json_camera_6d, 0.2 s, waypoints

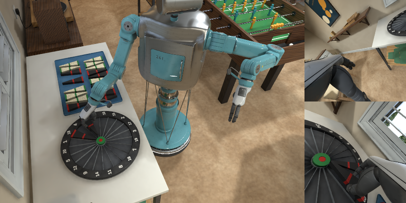R -353 123 1337, -3 67 75, -78 46 -44, 16, tips 15 25 124, 16 69 125, 6 44 63. L 391 45 1154, -3 67 74, 32 -70 64, 96, tips 15 12 123, 21 -106 124, 4 -106 125. Base. Camera 1149, 3 -67 -74
{"right": {"position": [-0.353, 0.123, 1.337], "rotation": [0.630, 0.591, -0.504, -0.776, 0.456, -0.435], "gripper": 0.016, "thumb": [0.015, 0.025, 0.124], "index": [0.016, 0.069, 0.125], "middle": [0.006, 0.044, 0.063]}, "left": {"position": [0.391, 0.045, 1.154], "rotation": [-0.946, -0.258, 0.196, 0.323, -0.699, 0.638], "gripper": 0.096, "thumb": [0.015, 0.012, 0.123], "index": [0.021, -0.106, 0.124], "middle": [0.004, -0.106, 0.125]}, "base": [0.000, 0.000, 0.000]}

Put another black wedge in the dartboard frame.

{"right": {"position": [-0.354, 0.127, 1.341], "rotation": [0.627, 0.626, -0.464, -0.776, 0.452, -0.440], "gripper": 0.001, "thumb": [0.016, 0.034, 0.123], "index": [0.016, 0.061, 0.123], "middle": [0.006, 0.044, 0.063]}, "left": {"position": [0.391, 0.045, 1.154], "rotation": [-0.946, -0.259, 0.196, 0.323, -0.699, 0.638], "gripper": 0.096, "thumb": [0.015, 0.012, 0.123], "index": [0.021, -0.106, 0.124], "middle": [0.004, -0.106, 0.125]}, "base": [0.000, 0.000, 0.000]}
